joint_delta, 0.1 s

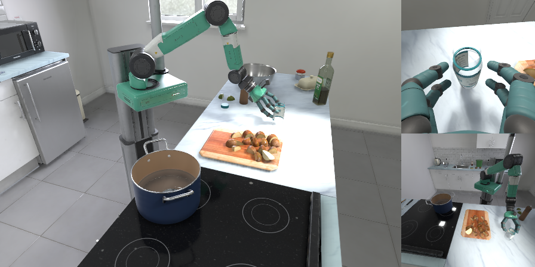R joints -58 52 113 37 -41 79, 469 473 77, 70 38 -60, 48 -88 0, 65, tips 18 -41 146, 18 41 147, -18 41 147, -18 -41 146. Torso joints 924. Camera 1218 -558 678, -68 52 -51, 61 79 -1

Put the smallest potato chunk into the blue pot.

R483450562536501497501t500500500i500500500m500501500r500500500
